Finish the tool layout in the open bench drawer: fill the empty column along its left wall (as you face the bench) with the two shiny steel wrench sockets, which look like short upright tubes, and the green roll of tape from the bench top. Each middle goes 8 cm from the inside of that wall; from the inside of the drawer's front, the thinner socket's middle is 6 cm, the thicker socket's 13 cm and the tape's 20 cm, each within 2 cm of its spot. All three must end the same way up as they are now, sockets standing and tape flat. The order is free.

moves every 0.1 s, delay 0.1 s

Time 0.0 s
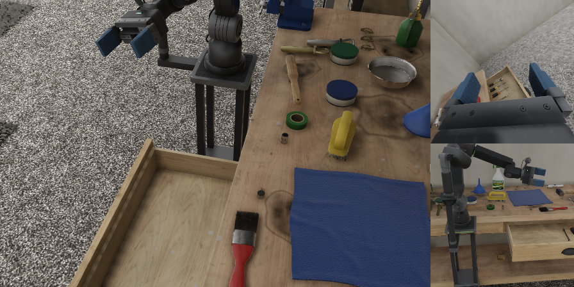C544 R451625448450513415419529552094

hold
R506504502
R516509506
R529516511
R539522515
R545526516
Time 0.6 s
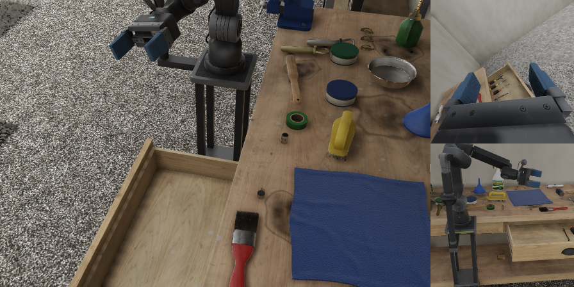C544 R460630451449513415420529552094

R546527517
R546528517
R547528517501499500500
R548528517504497500500
R548528517509493500500
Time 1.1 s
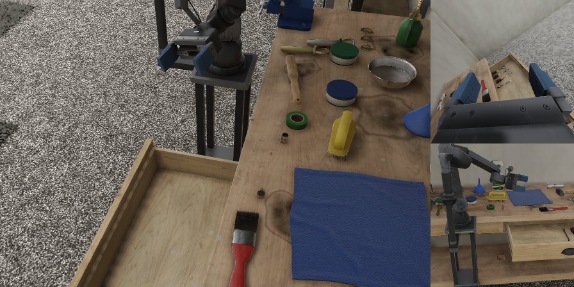C544 R487645460451514414419527551094

R546529516513490500500
R545528515515489500500
R543527514516488501500
R540525514516488501500
R538524514516488500500
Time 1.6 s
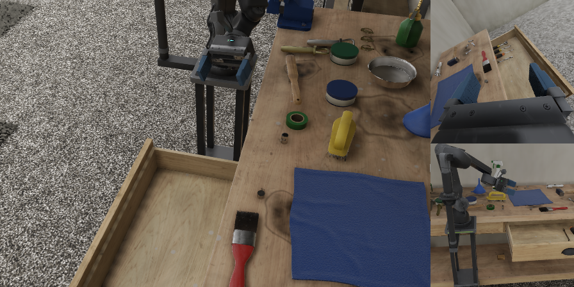C544 R507658467465534413411516542094

R537523513516488500500
R535523512516488500500
R534523512516488500500
R534522513516488500500
R535522514516488500500
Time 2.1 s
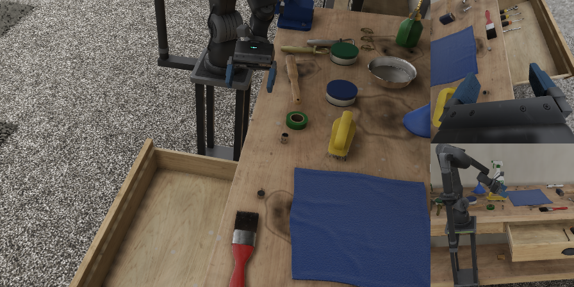C544 R526670474481558421404506527094

R535523514516488500500
R535524515516488501500
R536525516516488501500
R538526517516488500500
R539528518516489500500
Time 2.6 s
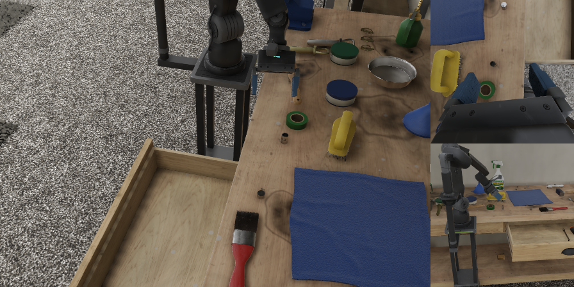C544 R544682482496578438400500507094

R540531519515489500500
R536529518512491500500
R528523514508494500500
R517514509505497500500
R507506504
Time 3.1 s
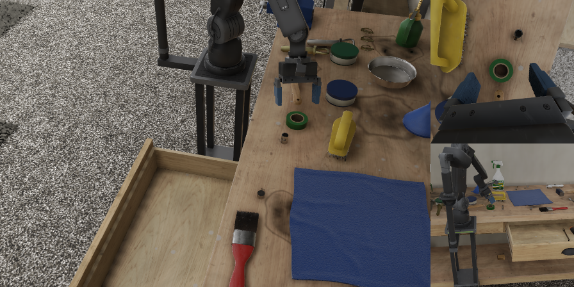C544 R562696491503590456400499491094

hold
hold
R500502499
R501512496500500499500
R501522493
R501526492
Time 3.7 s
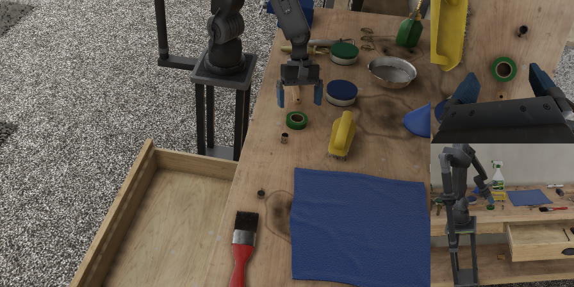C544 R562700490504590456400500491094

R501524493
R501519494
R500514496
R500507498
hold
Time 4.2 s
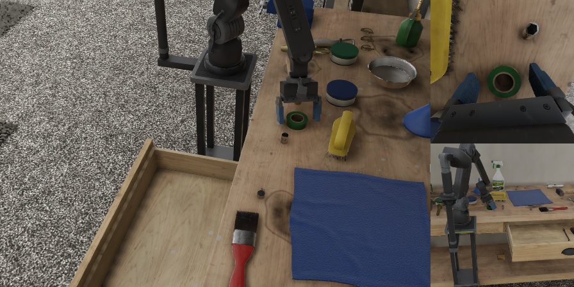C544 R563710487504590456400500491094

hold
R500500500
hold
hold
R500500500500500500460
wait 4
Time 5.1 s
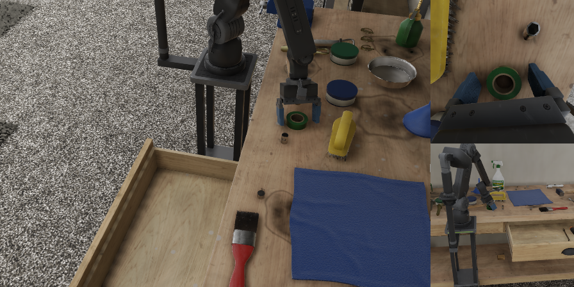C544 R563710487504590456400500491086

hold
hold
hold
hold
hold
R500500500500500500493
R500500500500500500504
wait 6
R499489500
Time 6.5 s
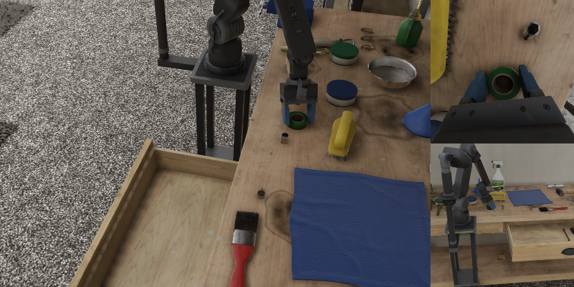C544 R563710487504590456400500491060

R496477498
R485467494500504500500
R472465489500509500500
R460471484500514500500
R453481481500518500500
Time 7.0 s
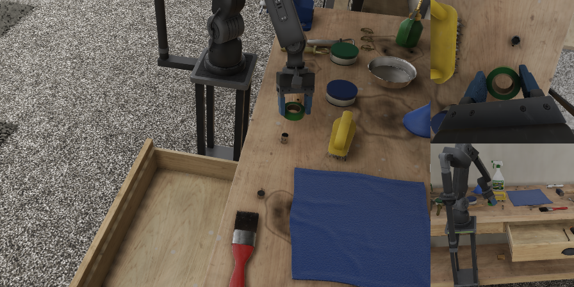C544 R555697484501590456400501500060

R452490481500519501500
R452495481500520501500
R453500480500520501500
R453505480500520501500
R452511479500519501500
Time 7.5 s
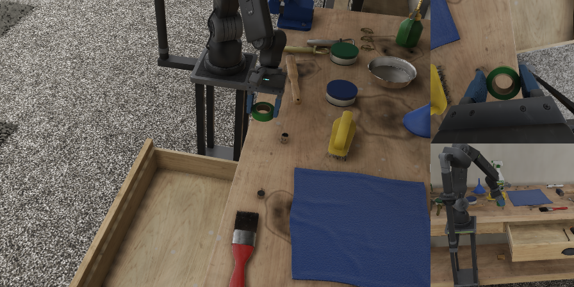C544 R532693475487590459405501531060

R452516476500518501500
R455524475500514501500
R459531474499510500500
R465538474499505500500
R471543475
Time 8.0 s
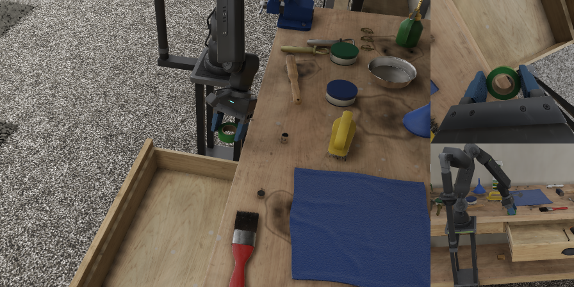C544 R508703463476590464417500556060

R477547476
R481550477
R485552480
R489552484500500500500
R495544489
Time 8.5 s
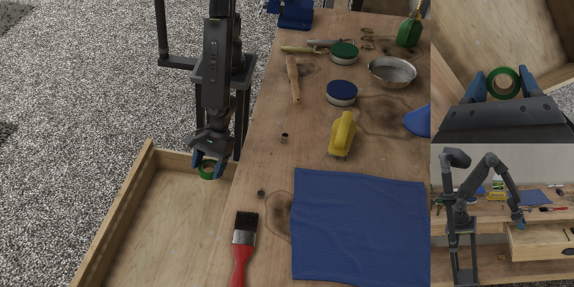C544 R496727452475590464418500557060

R500532494
R502518498
hold
hold
hold
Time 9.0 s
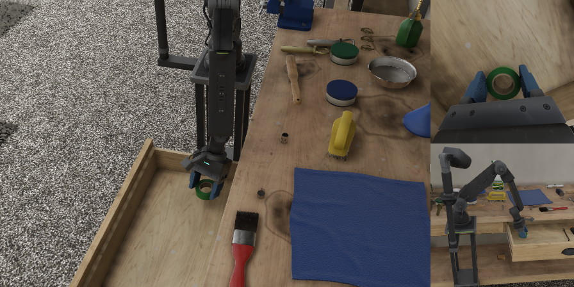C544 R494741449475590464418500557060

R503508499
R506516498
R506519499
R504516499500500501500
R502513499
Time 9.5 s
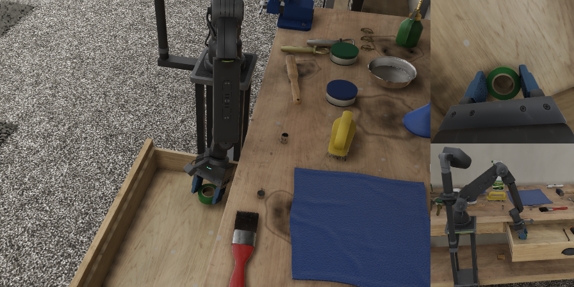C544 R496746449475590464418500557060

R502510500
hold
R500502500
hold
hold
R500501500500500500515
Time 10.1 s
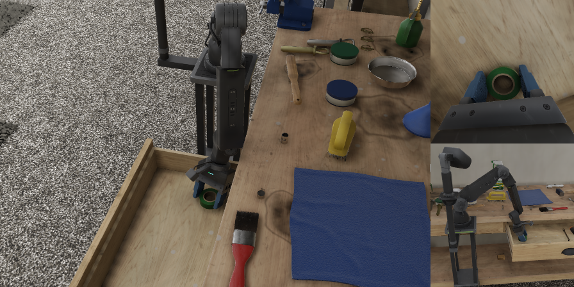C544 R497750448475590464418500557060

hold
hold
hold
hold
hold
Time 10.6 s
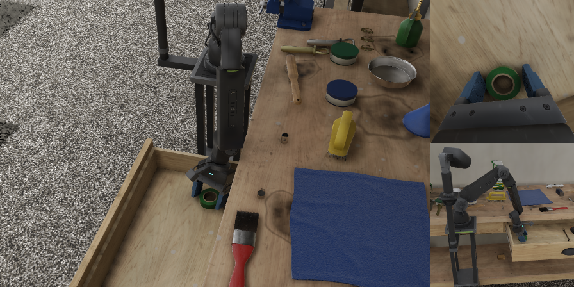C544 R497750448475590464418500557075

hold
hold
R498490500
R497479499
R494466499
R493457499
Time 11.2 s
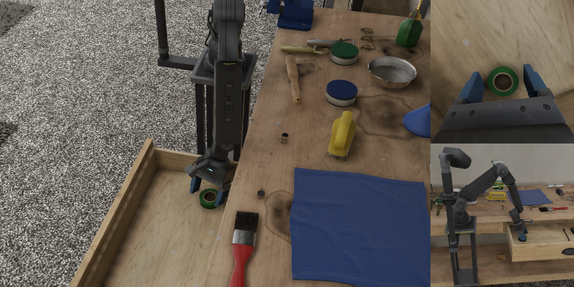C544 R496742448475590464418500557075

R491451500500499500500
R490450501499498500500
R489450503499497501500
R491451503499497501500
R498455499499497501500
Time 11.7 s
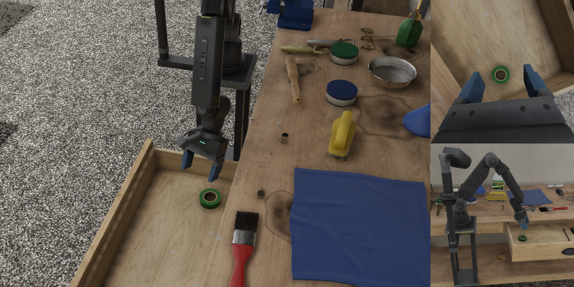C544 R491719449475589462416500555075

R506460494499496500500
R519467487499496500500
R529472480499496501500
R538479475499496501500
R542485473499496501500
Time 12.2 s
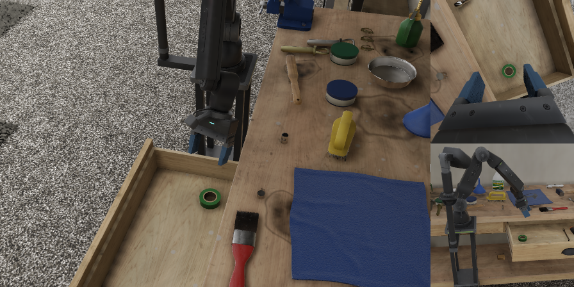C544 R501699441477588458413500549075

R544491472499496500500
R545494472499496500500
R544496473499497500500
R542497474498497501500
R533499479
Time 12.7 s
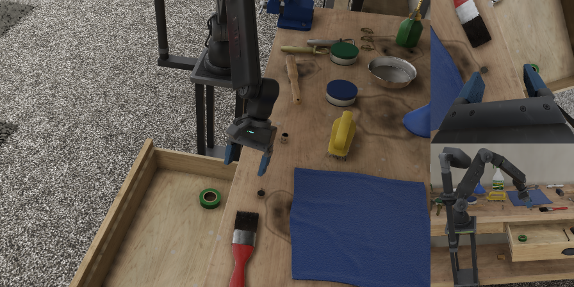C544 R524696427478587455410500543075

R524500485
R512500492
hold
hold
R500500500500499500500
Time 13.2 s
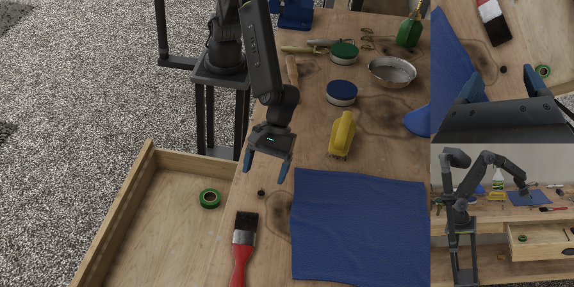C544 R530696422478587455410500543075

hold
hold
R499508497500500499487
R498516493
R497522492
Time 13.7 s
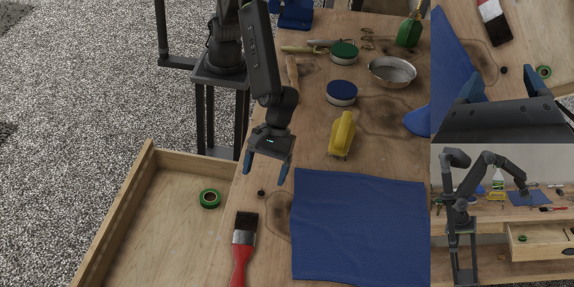C544 R530698422479587455409500542075

R497522492
R497520494
R498516495
R499511496
R499509497
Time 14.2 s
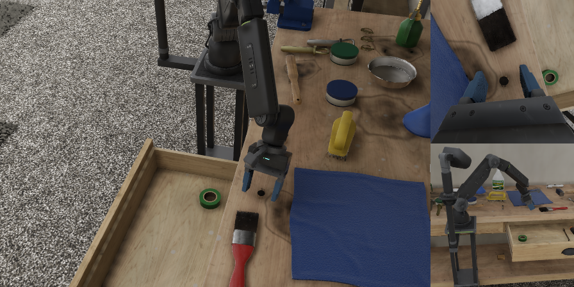C544 R529708418479587455409500542062

R499505499
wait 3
R500500500500500500460
R500500500500500500460
R500500500500500500460
hold
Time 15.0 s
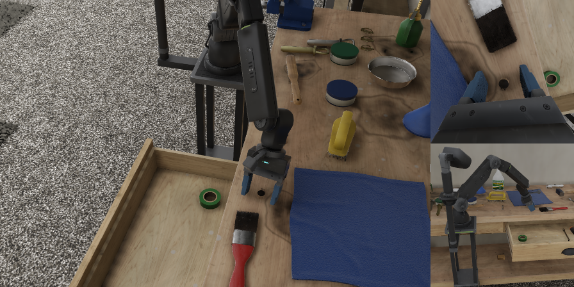C544 R528710418479587455409500542057

R500500500500500500460
R500500500500500500460
R500500500500500500465
hold
hold
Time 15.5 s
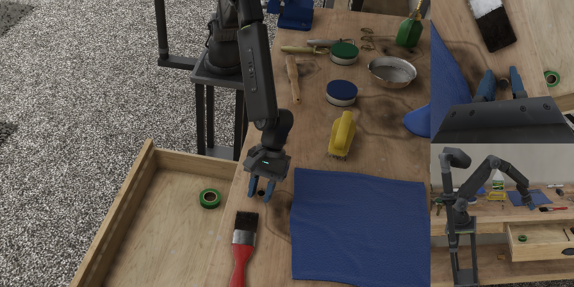C544 R528710418479587455409500542029

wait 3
R497490502
R492481505
R479478513500504500500
R466483521500510500500
R458491526500514500500
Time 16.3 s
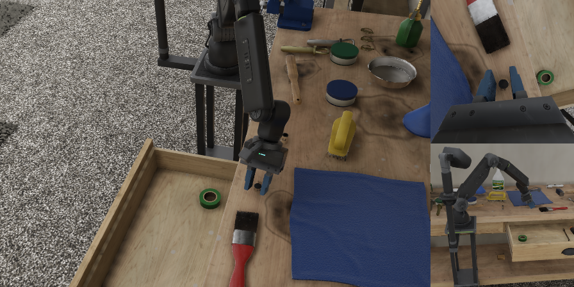C544 R524704420478587455410500544029

R456501527500517500500
R459510527500519500500
R463515525501519501500
R467519523501519501500
R469523522500519500500
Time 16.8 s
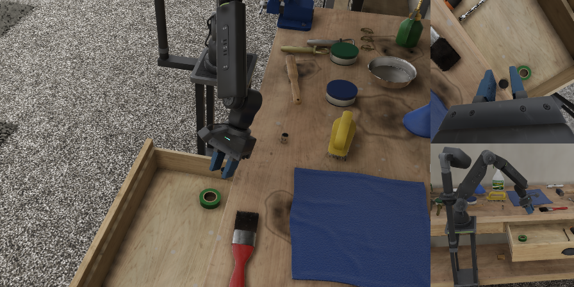C544 R504705434466587463427501569029

R470527523500519500500
R471530523500519500500
R471534524500519501500
R471538523500517501500
R473542522500512500500
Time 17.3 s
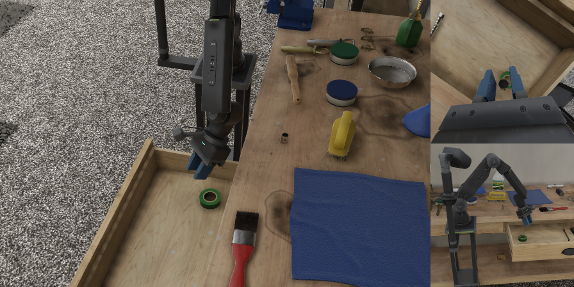C544 R488720446456587477454500589029

R478543520500507500500
R487537514
R495527508
R499514503
R500505501
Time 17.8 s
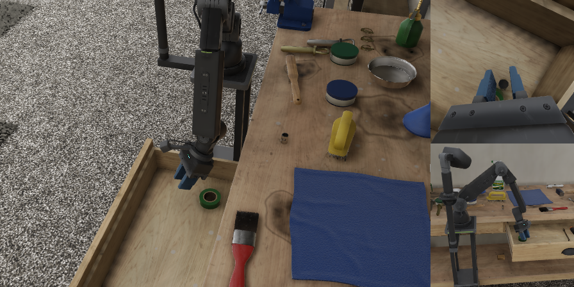C544 R479739455453586483465500594029

hold
hold
R501507500
R501515500
R501518500
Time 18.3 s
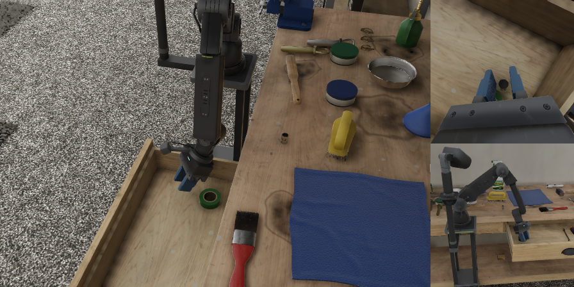C544 R479742455453586483465500594029

R500516500500500499500
R500513500
R500510500
hold
R500502500
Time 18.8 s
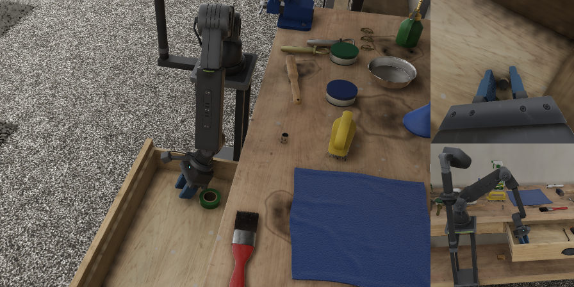C544 R479749455454587483465500594029

hold
hold
R500500500500500500514
hold
hold
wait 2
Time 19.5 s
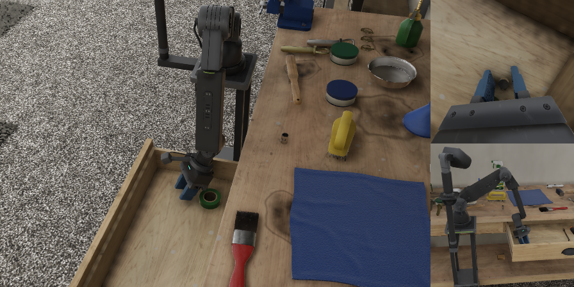C544 R479750455454587483465500594038

hold
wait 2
R500489500
R500477499
R504463501
R511455504501498500500
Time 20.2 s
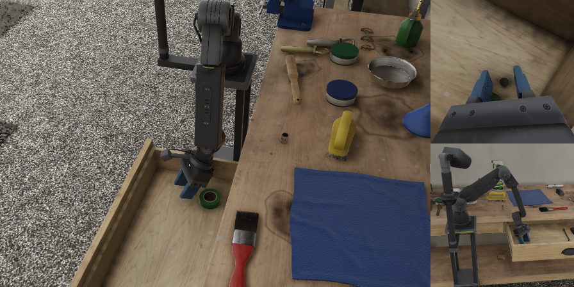C544 R479743455454587482465500594043

R519451507501492500500
R525452509501487500500
R529456510501483499500
R530461511501482499500
R530467511501481499500
